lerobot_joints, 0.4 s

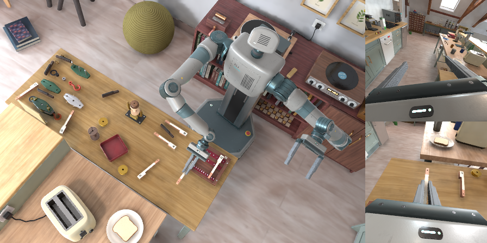R joints 91 4 -114 98 -150 76 110, 720 91 95, 81 7 -58, 9 -100 0, 11. L joints -19 70 72 141 70 -83 -122, 450 535 450, 94 12 -32, 23 -91 35, 128. Torso joints 739. Base. Camera 1235 297 1945, -37 -21 -91, -64 76 8
{"right_j1.pos": 90.7, "right_j2.pos": 3.9, "right_j3.pos": -114.1, "right_j4.pos": 97.9, "right_j5.pos": -149.9, "right_j6.pos": 75.7, "right_j7.pos": 109.8, "right_grip.pos": 9, "left_j1.pos": -18.7, "left_j2.pos": 69.9, "left_j3.pos": 72.4, "left_j4.pos": 141.4, "left_j5.pos": 70.1, "left_j6.pos": -82.8, "left_j7.pos": -122.5, "left_grip.pos": 100, "t1.pos": 738.7, "forward.pos": 0.0, "left.pos": 0.0, "turn_left.pos": 0.0}

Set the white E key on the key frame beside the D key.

{"right_j1.pos": 88.3, "right_j2.pos": -3.4, "right_j3.pos": -112.7, "right_j4.pos": 106.1, "right_j5.pos": -149.7, "right_j6.pos": 89.1, "right_j7.pos": 115.9, "right_grip.pos": 0, "left_j1.pos": -19.0, "left_j2.pos": 69.0, "left_j3.pos": 71.9, "left_j4.pos": 142.0, "left_j5.pos": 69.4, "left_j6.pos": -82.4, "left_j7.pos": -122.7, "left_grip.pos": 100, "t1.pos": 745.4, "forward.pos": 0.0, "left.pos": 0.0, "turn_left.pos": 0.0}
